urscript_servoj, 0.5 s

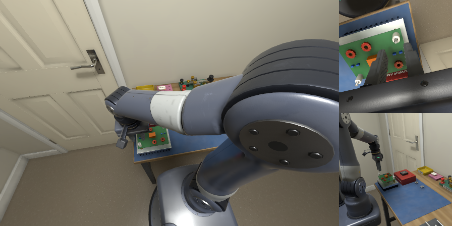R joints -47 8 107 -1 64 46, 276 227 131, 1 -1 -100, -2 100 -1, 28. Torso joints 408. Base. Camera 13 141 624, 60 -10 -80, -17 -99 0
servoj([-0.8165, 0.1432, 1.8736, -0.0152, 1.1220, 0.8056])
rq_move(189)
set_torso([0.408])
set_base([0.000, 0.000, 0.0000])

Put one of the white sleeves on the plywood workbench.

servoj([-0.8332, 0.1457, 1.8926, -0.0089, 1.1034, 0.8200])
